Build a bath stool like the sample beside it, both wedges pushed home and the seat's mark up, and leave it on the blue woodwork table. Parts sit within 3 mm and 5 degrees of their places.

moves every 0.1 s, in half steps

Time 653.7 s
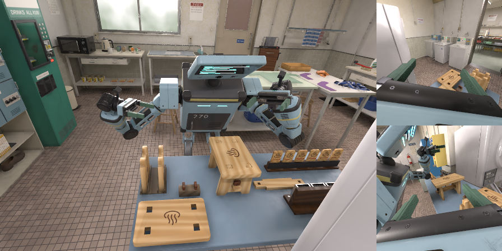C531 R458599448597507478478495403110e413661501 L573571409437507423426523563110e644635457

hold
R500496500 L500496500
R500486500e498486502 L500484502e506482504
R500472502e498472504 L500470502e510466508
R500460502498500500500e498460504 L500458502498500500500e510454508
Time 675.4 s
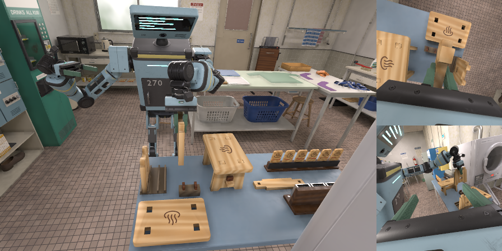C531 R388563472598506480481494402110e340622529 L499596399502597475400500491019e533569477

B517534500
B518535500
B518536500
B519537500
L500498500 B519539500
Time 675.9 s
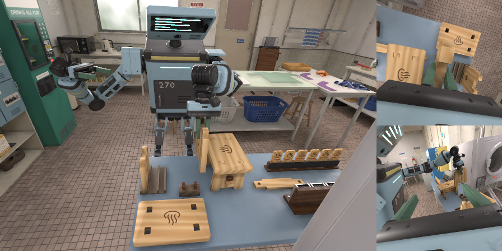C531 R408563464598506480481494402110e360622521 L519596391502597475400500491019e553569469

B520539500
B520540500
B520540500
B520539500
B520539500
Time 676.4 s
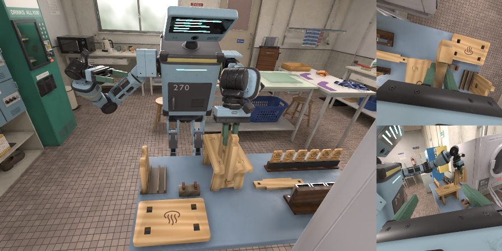C531 R431563455598506480481494402110e382622512 L542596382502597475400499491019e575569460

B519539500
B519538500
B518536500
B518535500
B517533500
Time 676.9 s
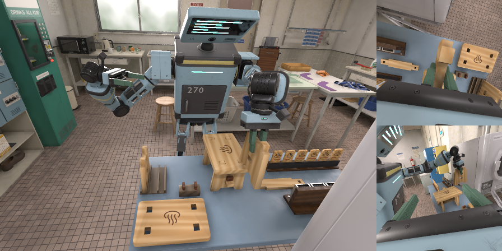C531 R451563447598506480481494402110e403622504 L562596374502597475400499491019e596569452

B516532500
B515530500
B514528500
B513525500
B511523500
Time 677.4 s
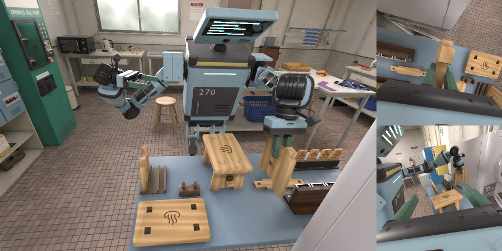C531 R467563441598506480481494402110e420622497 L578596368502597475400499491019e613569445

B510520500
B508517500
B507514500
B506511500
B504508500
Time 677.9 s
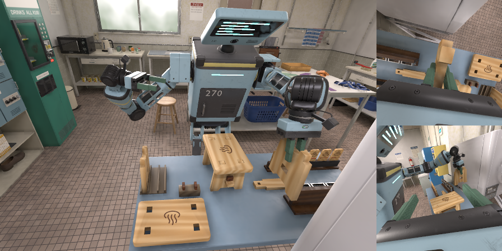C531 R476563437598506480481494402110e429622493 L587596365502597475400499491019e622569442

B502505500
hold
hold
hold
hold
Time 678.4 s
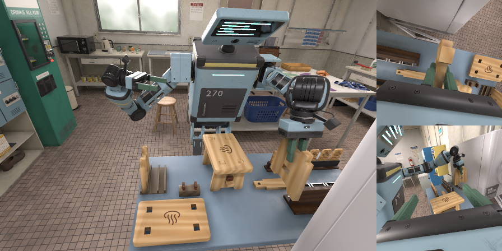C531 R476563437598506480481494402110e430622493 L587596365502597475400500491019e623569441

hold
hold
hold
R502500500
R518496496504494502500 L504500504
R540490494510488502500 L510500510
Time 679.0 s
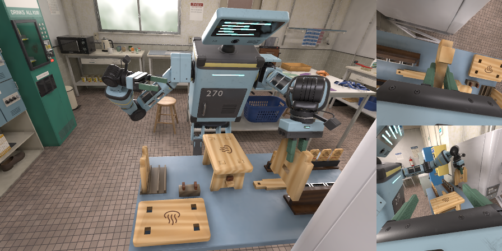C531 R478563437598507482482495402110e429621492 L588596365502597475400500491019e624570441

R564484490516482504500 L518502514
R580484490522478506500 L522502516
R584488490526480506500 L526504520
R586492488528482504500 L530506526
R588498488530484504500 L532504530e552516512
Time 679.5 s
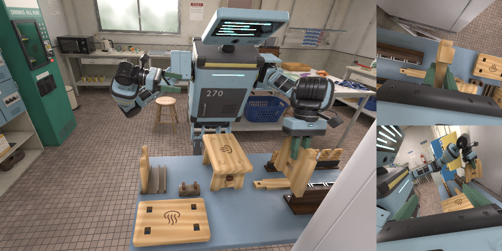C531 R498559434599513502500516401110e426610481 L594597370502597474400500491019e633574443

R590502488534484508500 L536504532e558506514
R592508486536486510500 L538506532e560500518
R596514484536488512500 L538504532e560494520
R598522482536492516500 L536506532e558494524
R598528480534494520492 L536506532e556494524
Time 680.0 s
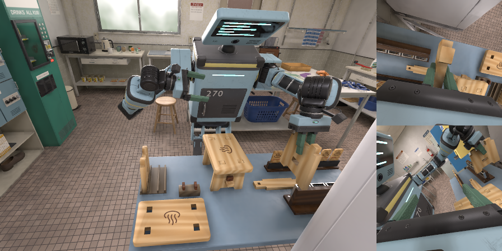C531 R523562430596520520508547412110e434603463 L604599378502597474400500491019e649574448

R594534480532494522500 L536504534e550498524
R592540478530496526487 L536508534
R592544478524498528500 L536504532
R590552478520500530494 L538508532e546502528
R586556476514502532500 L538506532e546498530
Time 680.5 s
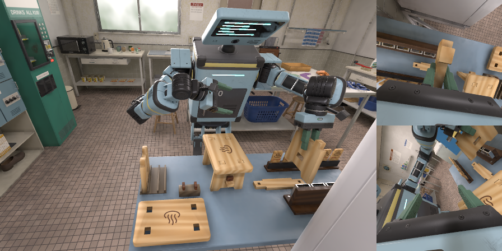C531 R548574423589535530497569428090e451599446 L613601387502597475400499491019e661575454

R580560476510502534494 L538504532
R576566476504500536500 L536504534
R572572476498500536494 L536506534
R568576476490498536500 L538506532
R564580476484496534495 L538506532
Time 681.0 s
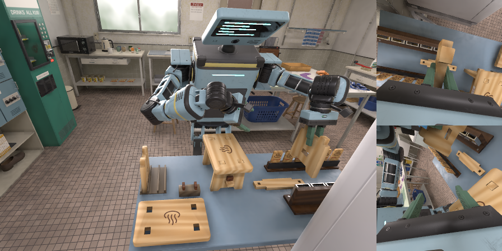C531 R569592417572562531475566429078e470592436 L624603396502597475400499491019e672577463

R558584476478492534500 L536506532
R552588474472486534494 L536506532
R546590472466478532500 L536504532
R540592474464472530496 L538506534
R532590476462466528500 L538506534
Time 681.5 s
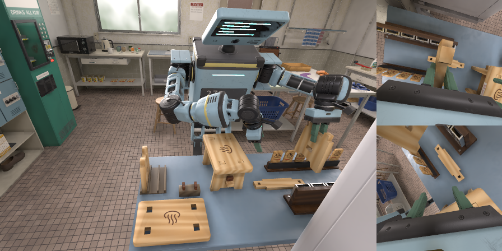C531 R583616410545587521472536411063e491587432 L634605405502597475400499491019e681578473

R526588476462460526500 L538504532
R520582476464456524500 L536504532
R516574478468458522500 L536506532500500498500
R510558482474464516500 L536506532
R506542488482474512540 L534506532
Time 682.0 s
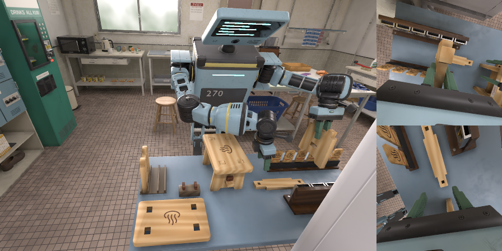C531 R588637404520598505504504400063e506586433 L644606413502597474400500491019e689578484

R502538494490486506540 L532504530
R502544498496496502540 L528504526
R500558500500500500527 L522504520
R500570502 L518502516
R500560500 L514500512
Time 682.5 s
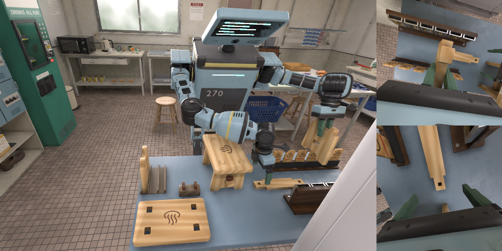C531 R588651403517599502510500401110e509592435 L651608420502597475400500491019e693577493

R500542500 L510500508
R500520500
hold
R500500500
L500500500
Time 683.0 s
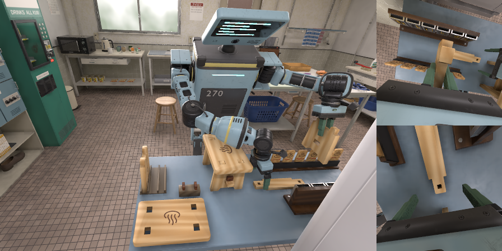C531 R588657403517599502510500401110e510595436 L652608421502597475400500491019e694577495

R500500500500500500483
R500502500
R502506500500502500476
R502508500
R502508500500500500480
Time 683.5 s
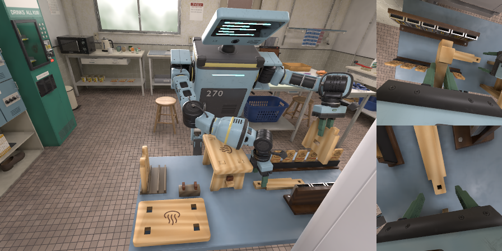C531 R588658403517599502509500400069e510595436 L652608421502597475400500491019e694577495

R502508500
R502510500500500500494
R504514500
R506522502
R506530502500502498500
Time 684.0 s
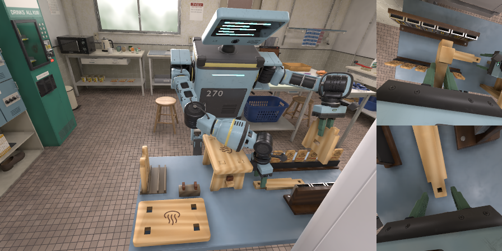C531 R589662403517599502509500400056e512597437 L652608421502597475400500491019e694577495

R506534500500502498494
R506534500500500500500
R506528500
R504516500
hold
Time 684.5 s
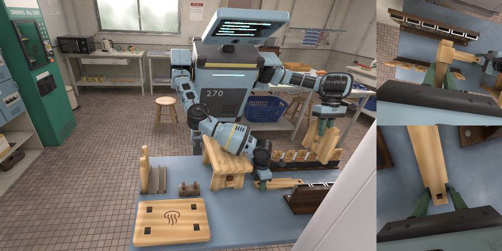C531 R591669403517598502509500400050e515600440 L652608421502597475400500491019e694577495

hold
R500500500500500500460
R500500500500500500460
R500500500500500500460
R500500500500500500464
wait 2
R500498500
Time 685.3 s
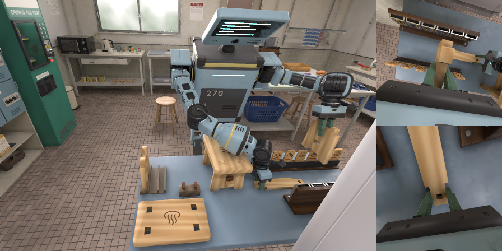C531 R591669403517598502509500400033e515600440 L652608421502597475400500491019e694577495

R500484500
R500466502
R500450506
R500442508
R500436512
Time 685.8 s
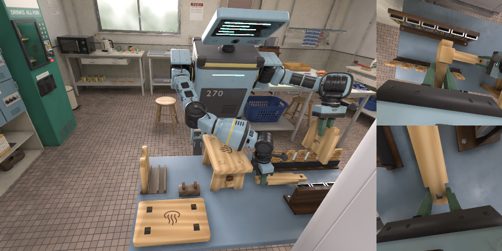C531 R591660404517598501509500400033e513596437 L652608421502597475400500491019e694577495

R500434516
R500432518
R502432520
R500434518
R500434518
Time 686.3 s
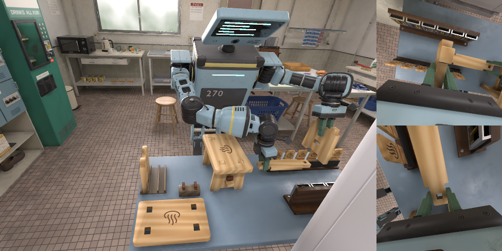C531 R591642409517598501509500400033e509588434 L652608421502597475400500491019e694577495

R502432518e494478494
R502434518
R500436518
R500436518502500498500
R500448514
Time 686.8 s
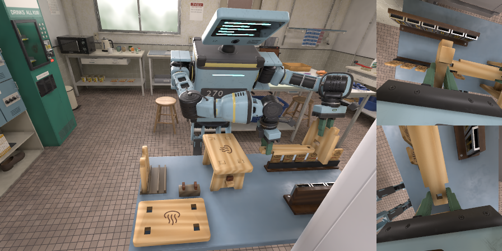C531 R591624414518598502509500400033e507581432 L652608421502597475400500491019e694577495

R500462508
R500480506
R502494502500500500500
hold
hold
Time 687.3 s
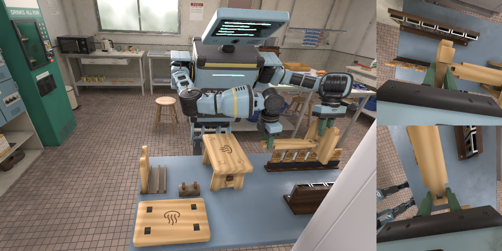C531 R591619415518598502509501400033e508578432 L652608421502597475400500491019e694577495

hold
R504500502
R508500504
R512500504
R512498502
R510498502 L496498500
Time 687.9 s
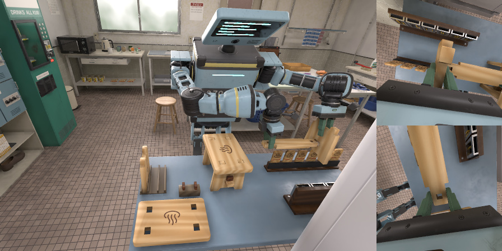C531 R594619416518598502509501400033e510578432 L652608421502597475400500491019e694577495

R510500502 L492498500
R510500502 L488498500
R512500502 L484500498
R500500500 L500498500500500502500
L500498500498502506500
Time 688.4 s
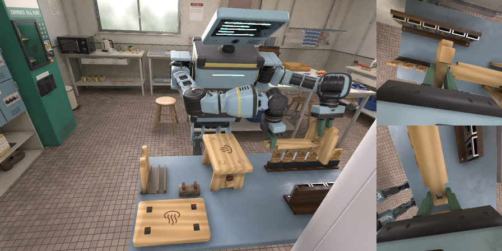C531 R595619416517598502509501400033e511578432 L651608421505597475401503490019e693577493

hold
hold
hold
hold
R494498500 L506498502500500502500
R490498500 L510498502
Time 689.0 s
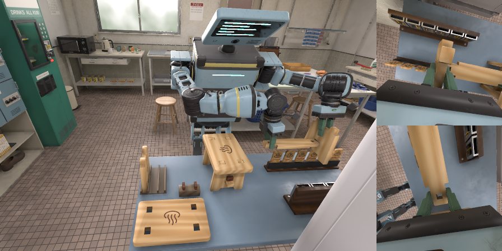C531 R594619416518598502509501400033e510578432 L652608421502597474400500491019e694577495

R492498500
R496500500 L502500500
hold
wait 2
R502500500
R506502500498500498500
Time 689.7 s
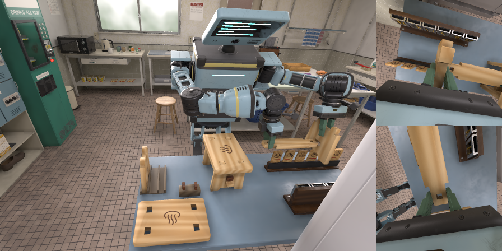C531 R593619416518598502509501400033e509578432 L653608421502597474400500491019e694577496

R508502500
R508502500
R508500500 L496498500
R510498502 L490498500
R512498502 L488498500
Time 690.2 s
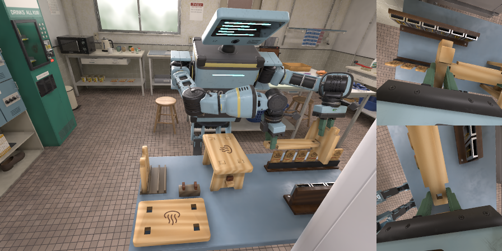C531 R595619416518598501509500400033e511578433 L652608421503597474400500491019e694577495

R512500502 L486500498
R498500502 L500498500500500504500
hold
hold
hold
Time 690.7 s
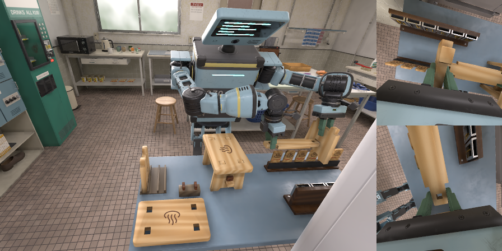C531 R595619416518598501509500400033e511578432 L652608421503597474400500491019e694577495

L500500500
hold
R498498500
R492498500 L506498500
R490500500 L510498502
R494500500500500500500
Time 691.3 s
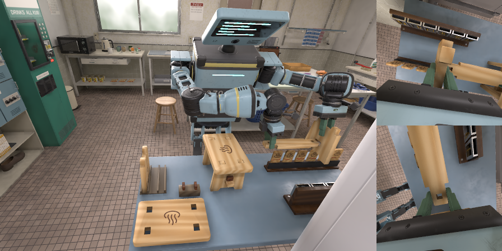C531 R594619416519598501509500400033e510578432 L653608421503597474400500490019e694576496

L502500500
hold
hold
hold
R504496500
R506494500
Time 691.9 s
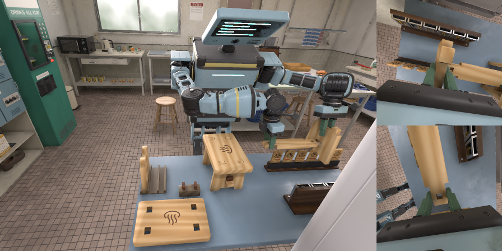C531 R594619416518598501509500400033e510578432 L654608421503597474400500490019e694577496

R508494500
R508496500 L498498500
R510498502 L494498500
R512500502 L490498500
R512500502 L488500500
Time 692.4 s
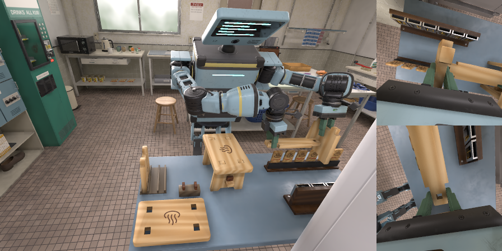C531 R597618416518598501509500400033e513577433 L653608421503597474400500490019e694577495

R512498500 L488500500
R512498500 L488500500
R512500502 L488498498
R510500502 L488498498
R510500500 L488500500
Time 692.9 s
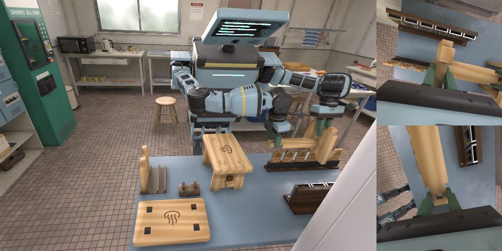C531 R600618416518598501509500400033e516577434 L649608421503597474400500490019e693577493

R512498500 L488500500
R512498502 L488500500
R508498502 L492498500
R504500500
hold
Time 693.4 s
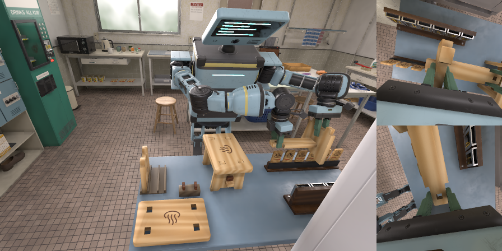C531 R602618416518598501509500400033e518576434 L647608420503597474400501490019e693578491

hold
R500500500500500500521
hold
hold
L500498500500500502500
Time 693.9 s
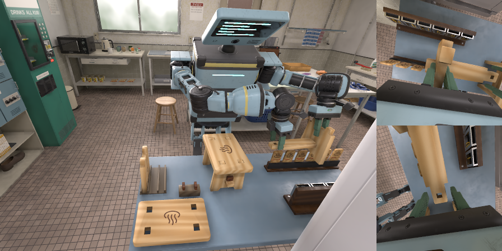C531 R602618416518598501509500400054e518576434 L647608420503597474400500491019e692578491

R498494500
R496476500
R488456498502502500500
R474438498504506496500
R456434498508512492500
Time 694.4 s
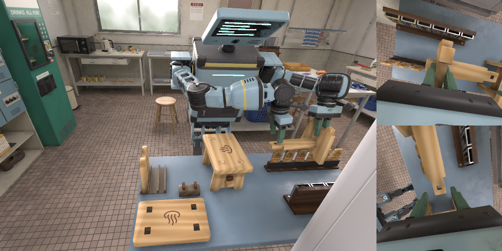C531 R598608416520598503506502400054e516572433 L647608420502597475400500491019e693578491

R432448494514524488500
R412468492520532484500 L494498496
R402484492520534482500 L482500484
R402492492518534482500 L470498472
R402498492516532482500 L458498460498500502500
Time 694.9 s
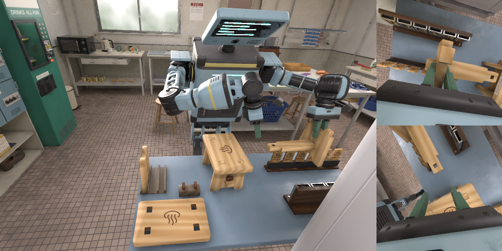C531 R574601414537592509479518404054e488577430 L643608416502597474400500490019e690579487

R400500492514530484500 L450500452
R400504492512530488500 L444500450500500502500
R400508492510530490500 L444500450
R400512494508530492500 L446498448
R400512494506528494500 L446498450498500502500
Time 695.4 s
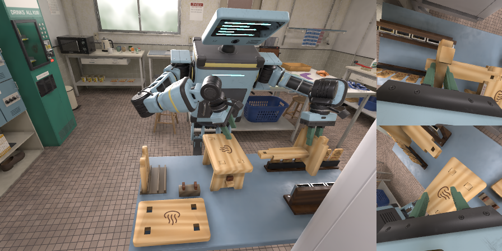C531 R547603412549587504455530416054e458585438 L628608402501597474400499491019e679581471

R400514494504528496500 L444500450
R398516496504530498500 L446500450500502502500
R398516496504530500500 L446502450500502502500
R396518496502530504500 L448506450
R396518496502530508500 L450512448498500502500
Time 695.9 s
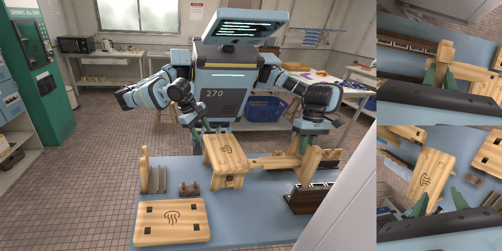C531 R519607411549587493434531432054e434586454 L613610389500597474400497491019e665581458

R396518498502532510500 L452518448498500504500
R396518498502532512500 L456528450
R394520500500532514500 L462538450
R392518500500534516500 L470548454500500502500
R390518502502534518500 L476554458
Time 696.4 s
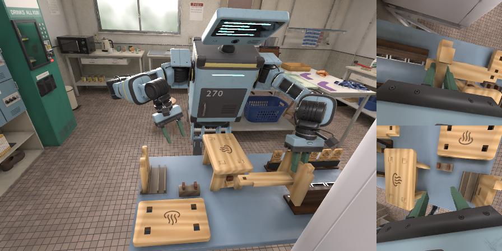C531 R490612411534592481413523457054e419581472 L603620375498597474401496491019e651583450

R390514502502534522500 L484558462
R392514502500534524500 L488564466498500502500
R394514504500534524500 L494566470
R404510504500532522500 L496560474
R426506504500524516500 L498546480
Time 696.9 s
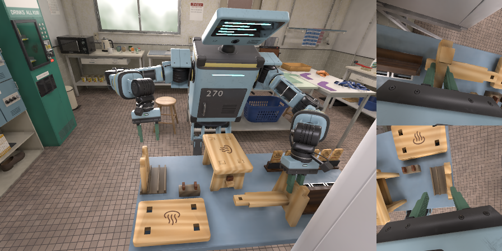C531 R462615412507596475401504485054e412575486 L600636367497596473401495491019e642588448

R450504504500516512500 L498532488
R476502502 L500514494
R494500500500502502500
R500500500
hold
R500506500
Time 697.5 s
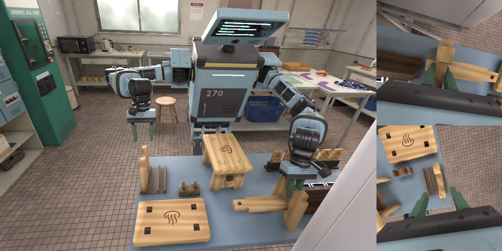C531 R458616412503597475400500491054e411573488 L600639366497596473401495491019e640590447

R500522496
R500540490
R500554486500500502500
R500562484500502502489
R500566484
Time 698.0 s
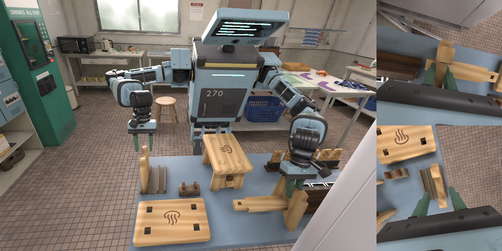C531 R458629409501597475400499491044e412577486 L600639366497596473401495491019e640590447

R500562484500500500495
R502554486
R502546488498500500493
R502536490
R500528494
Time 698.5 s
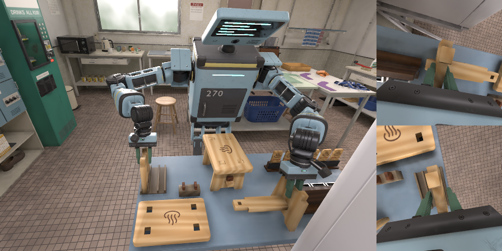C531 R458642406501597474400499491035e414582484 L600639366497596473401495491019e640590447

R500514498
hold
hold
R500500500500500500464
hold
hold
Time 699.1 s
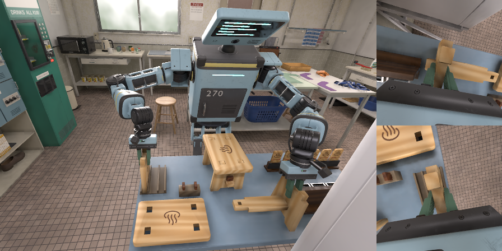C531 R458643406501597474400499491020e414583483 L600639366497596473401495491019e640590447

hold
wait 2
R500496500
R500484500
R500472500
R500464500
